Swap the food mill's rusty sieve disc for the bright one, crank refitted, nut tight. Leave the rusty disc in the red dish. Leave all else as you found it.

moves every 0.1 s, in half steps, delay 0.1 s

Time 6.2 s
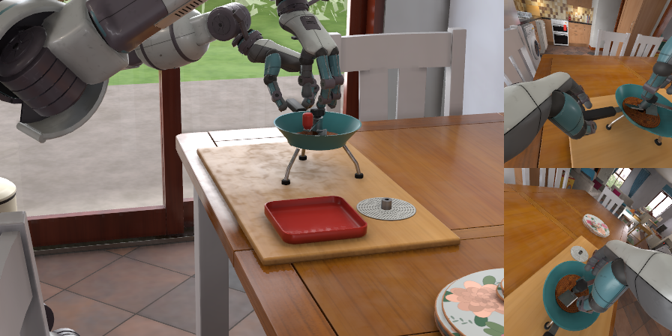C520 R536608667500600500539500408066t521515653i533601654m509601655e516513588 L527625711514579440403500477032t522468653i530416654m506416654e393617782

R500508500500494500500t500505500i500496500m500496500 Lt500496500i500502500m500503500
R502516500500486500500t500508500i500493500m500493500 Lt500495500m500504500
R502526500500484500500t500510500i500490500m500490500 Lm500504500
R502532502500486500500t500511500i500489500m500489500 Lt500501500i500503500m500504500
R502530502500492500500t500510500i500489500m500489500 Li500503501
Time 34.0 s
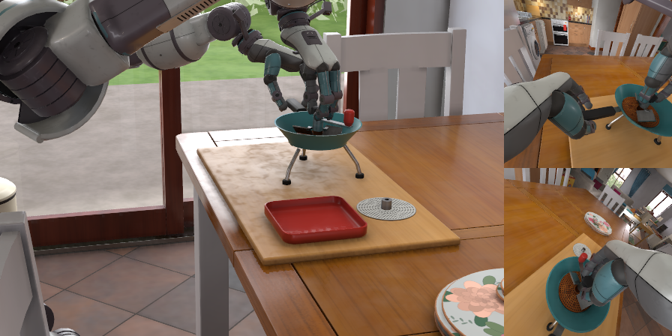C520 R537616667500600500540500408025t522535653i534581655m509582654e518517590 L527625711514579440403500477030t521467653i530417655m506417654e393617782

R498500500500436500500t500506498i499496498m500495499
R498502498500410500500t501510497i499493498m499493498
R498500498500392500500t500510497
R498500498502380500500e497534369
R498502496502378500500
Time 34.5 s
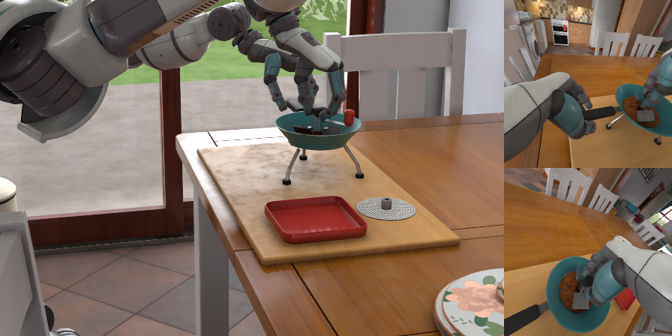C520 R536616667500600499586500448022t522537652i533579654m508580654e518517577 L527625711514579440403500478030t521467653i530417655m506417654e393617782

R498502496502384500500i499494499
R498502496502390500500
R500502498502400500500
R500502496502410502500
R500504496502418502500
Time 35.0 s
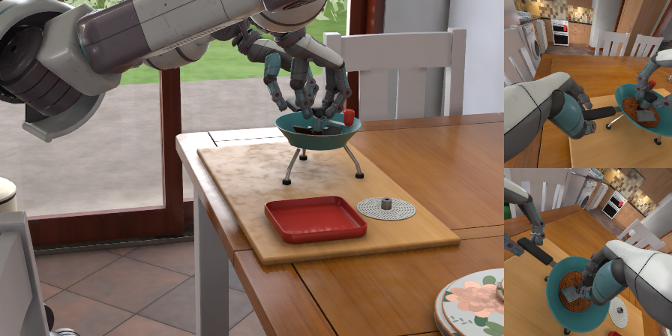C520 R536616667501600499590500543021t522538652i533579654m508580654e515531544 L527625711514579440403500477030t521467653i530417655m506417654e393617782

R500504498502422502500
R500502498502428502500
R502502498502432502500
R502504498502436504500
R500504498502436504500e509538493
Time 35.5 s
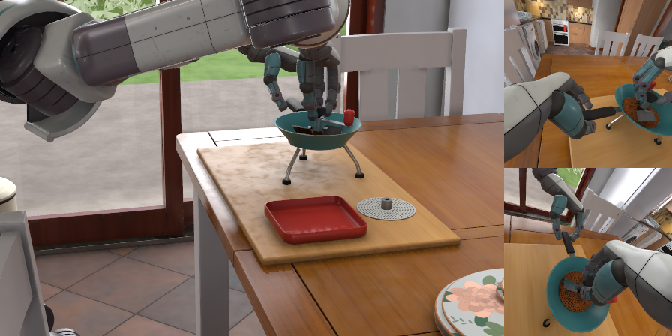C520 R536616666501600499544500590021t522538652i533579655m508580654e512541531 L527625711514579440403500477030t521467653i530417655m506417654e393617782

R502504498500434502500
R502504498500432502500t499509498m501495499
R500502498500430502500e524530526
R502504498500426504500
R502504498498420504500
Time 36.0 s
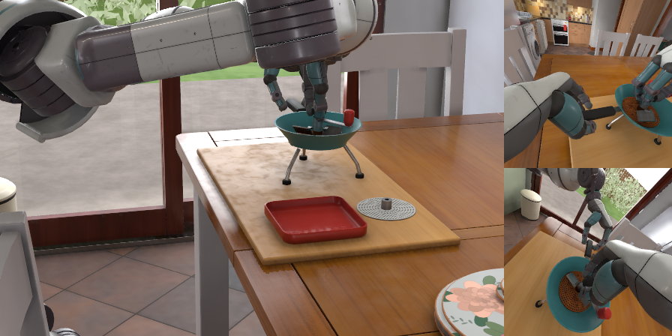C520 R536616666501600500487500599022t521537652i533579655m509580654e515548532 L527625711514579441403500477030t521467653i530417655m506417654e393617782

R502502500498414502500
R502504500498402502500
R502502500498390502500
R502502502496382502500
R502502504496378502500
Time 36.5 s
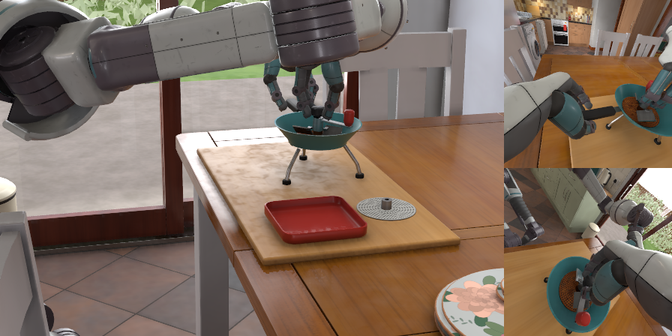C520 R537616666501600501420500559022t521538652i533579655m509581654e524550549 L527625711514579441403500477030t521467653i530417655m506417654e393617782

R502500504496376502500
R502500504496376500500e522494618
R500500504494378497500
R500500504494378497500
R498500504496376498500
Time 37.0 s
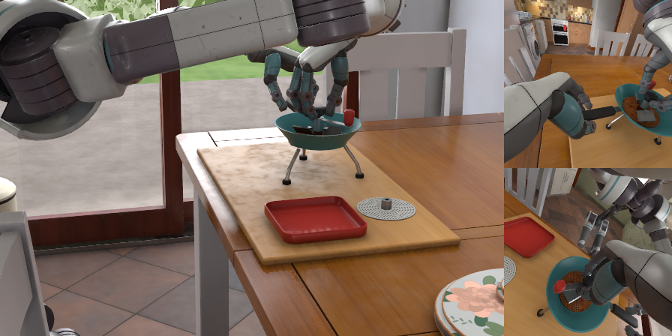C520 R537616667500600502409501458022t521537653i533579654m509580654e531548577 L527625711514579440403500477030t521467653i530417655m506417654e393617782

R498500504496382498500
R498498504496420498500e495478532
R498500502496466498500
hold
Rt499507498i500496498
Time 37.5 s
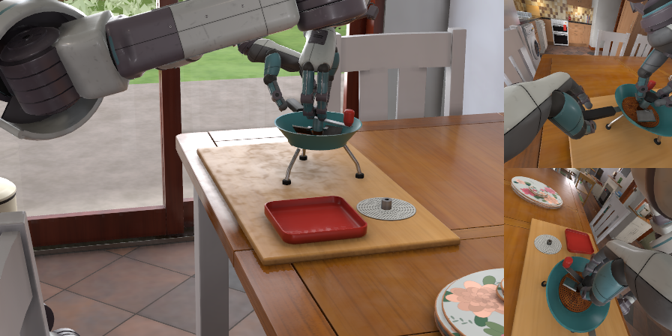C520 R537616667500600500466500406022t522537653i533579655m509580654e530544587 L527625711514579440403500478030t521467653i530417655m506417654e393617782

Ri500497499m500497499
R500500502t500503500i500499500m500499500
Rt500499500i499500500m500501500
Ri499500500
Rt500499500i499500500
R500500502500502500500t500499500i500501500m500501500
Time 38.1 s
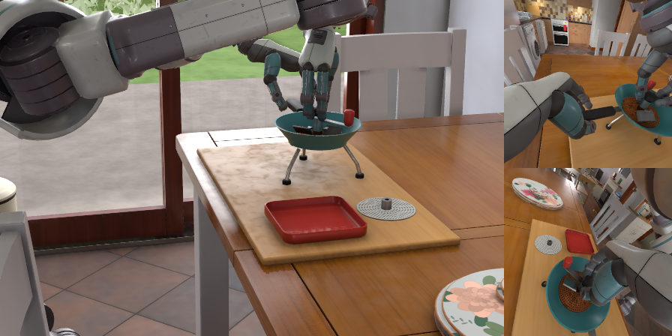C520 R537616667500600500465500406025t522536653i533580655m509581654e530544588 L527625711514579440403500477030t521467653i530417655m506417654e393617782

R500500502500504500500t500497500i500503500m500503500
R500498500500508500500t500495500i500506500m500505500
R500498500500516500500i500506500
R500496498500536500500i500503500m500502500
R502498498500558500500
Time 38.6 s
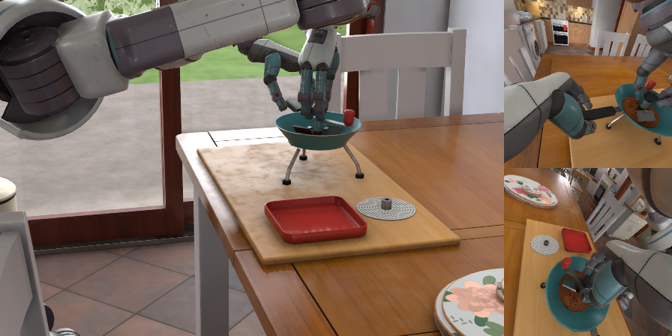C520 R537615667500600500457500410035t522531653i533587655m509586654e530544588 L527625711514579440403500477030t521467653i530417655m506417654e393617782

R502498496502586500500i500499500
R502500496502608500500t500499500
R503500494502620500500
R503500494502624502500
R500500496502624502500
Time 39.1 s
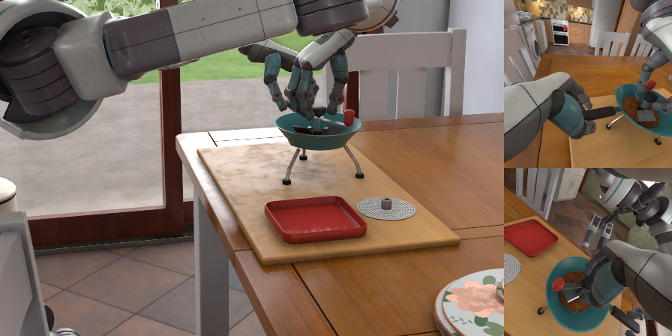C520 R537615667501600499404501472036t522530653i533586655m509587654e530545578 L527625711514579440403500477030t521467653i530417655m506417654e393617782

R498500496502624502500
R496500496504624500500e469514373
R496500496504624500500
R496500498504614500500
R496498500504602498500
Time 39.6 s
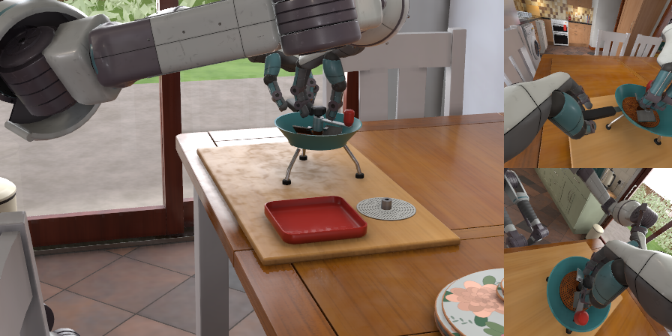C520 R537616666500600498430501572036t521530653i533586655m509587654e524547550 L527625711514579440403500477030t521467653i530417655m506417654e393617782

R496498500504590498500
R498498502504580498500
R498498500504572498500e470488453
R498498500502568498500
R498498500502566498500
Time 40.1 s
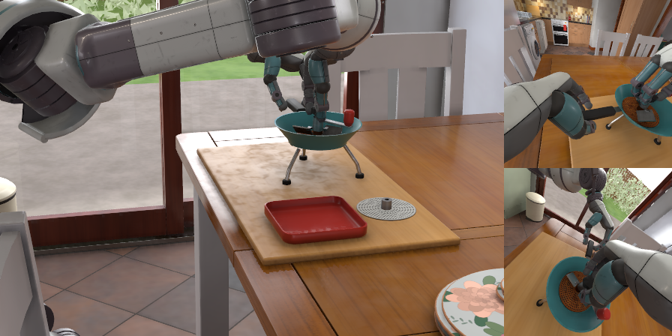C520 R536616666499600499496501600036t521530653i533586655m509587654e515544533 L527625711514579440403500477030t521467653i530417655m506417654e393617782

R498498502502564498500
R498500502500562498500
R498498502500562498500e491466509
R498498502500566498500e505498508
R500498502500572496500e521526516
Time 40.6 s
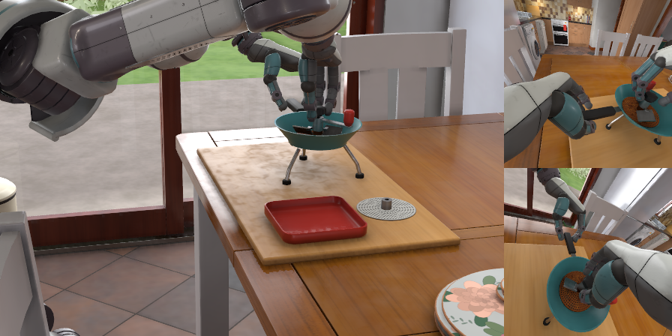C520 R536616666499600500550501587036t521530653i533586655m509587654e510534532 L527625711514579440403500477030t521467653i530417655m506417654e393617782

R502500502500576496500e531534531
R500500504500582498500e536518551
R498498504500590498500
R500498504498596498500
R500496504498604498500e521432626
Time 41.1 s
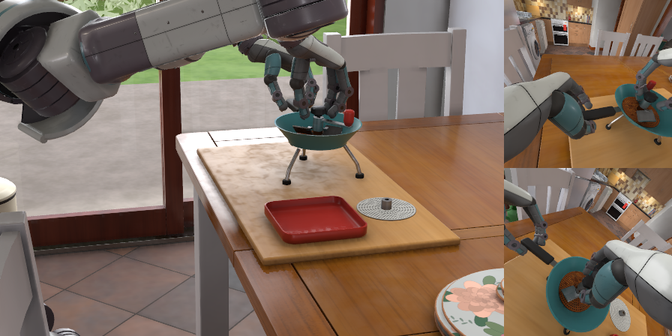C520 R536616667499600501595501532036t521530653i533586655m509587654e517538542 L527625711513579441403500478030t521467653i530417655m506417654e393617782

R500498504498612500500
R500500504496618500500
R502498504496622500500e512462642
R500498504496624500500
R502498502496620500500e500480610
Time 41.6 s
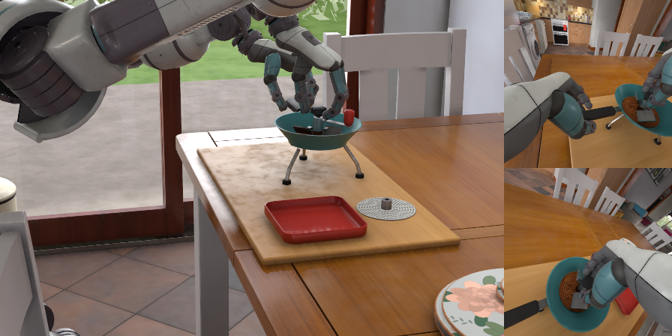C520 R536615667500600502577502437036t521530653i533586655m509587654e521524573 L527625711514579440403500477030t521467653i530417655m506417654e393617782

R500498502496584500500
R500498502496538502500
hold
hold
hold
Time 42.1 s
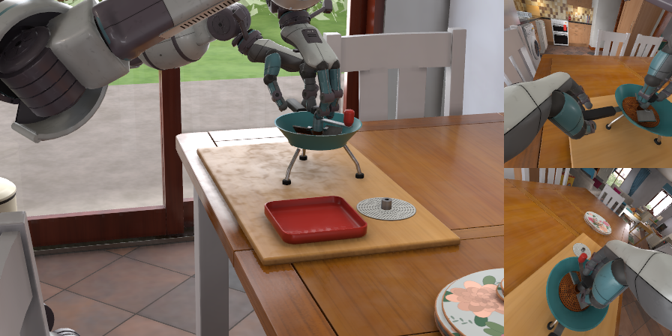C520 R537615667500600500538500408036t522530653i533586655m509587654e521522588 L527625711514579440403500477030t521467653i530417655m506417654e393617782

R500500500
hold
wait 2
R500502500t500501500i500497500m500497500
R500504500t500505500i500494500m500495500
Rt500508500m500495500
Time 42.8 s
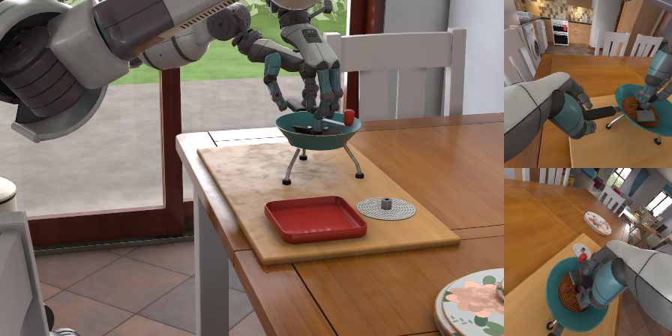C520 R537615667500600500539500408035t522530653i533586655m509586654e521522588 L527625711514579440403500477030t521467653i530417655m506417654e393617782

Rt500503501i500494500m500495500
R500500500500492500500t500502501i500499500m499500500
R498502500500480500500t500500499i500498500m500499500
R498502500500456500500t500505498i499496498m500497498
R498500500500432500500t501509497i499493498m500495498e498500452
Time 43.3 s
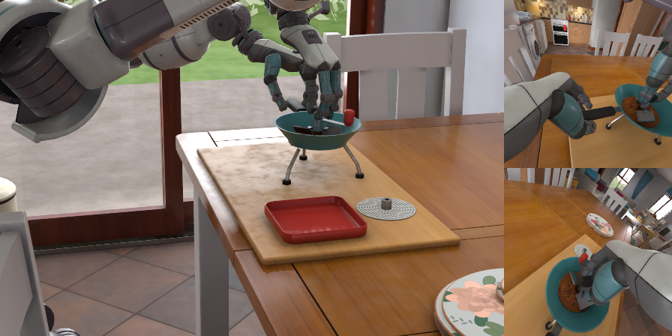C520 R536616667500600500544500410026t522535653i534581655m509582655e521522587 L527625711514579440403500478030t521467653i530417655m506417654e393617782

R498500498502406500500t500510498i499492498m500494498
R498500498502388500500
R498500498502378498500e489530369
R498500498502378498500
R498500498502384500500e485566356
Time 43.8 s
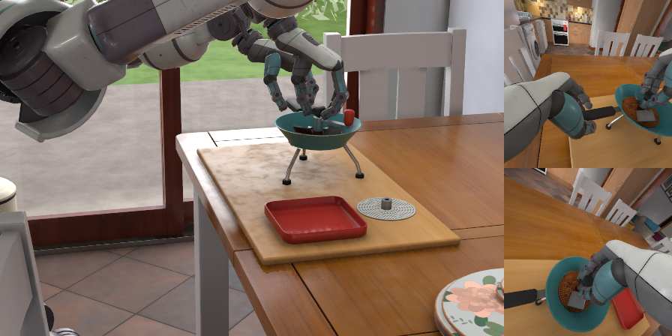C520 R536616667500600499596500471022t522537653i534580655m509580654e520524567 L527625711514579440403500478030t521467653i530417655m506417654e393617782

R498502498502392500500
R500502498502402500500
R500502498502412502500
R500502498502418502500
R500502498502424502500
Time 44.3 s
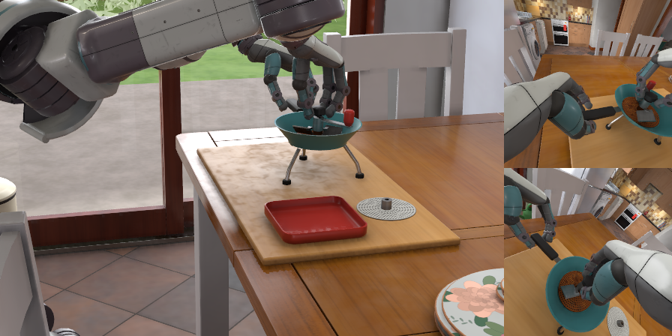C520 R536616667501600498581500559022t522537653i534580655m509580654e515538538 L527625711514579440403500477030t521467653i530417655m506417654e393617782

R500504498502428502500
R500504498502430502500
R498504498502432502500
R500504498502432504500
R500502498500432504500
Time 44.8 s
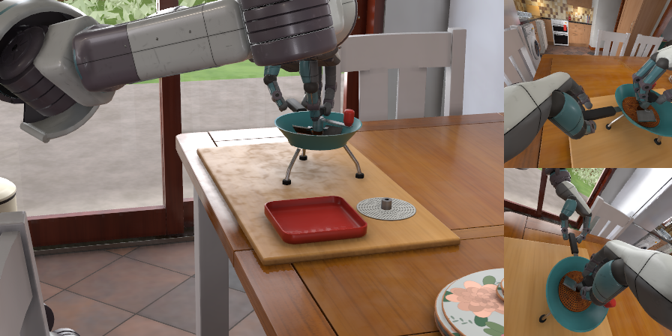C520 R536616666501600500530500595022t521537653i534580655m509580654e513546529 L527625711514579440403500477030t521467653i530417655m506417654e393617782

R500504500500432504500
R498504500500430502500e523520530
R498502498498424502500
R500502498498418502500
R500502500498408504500
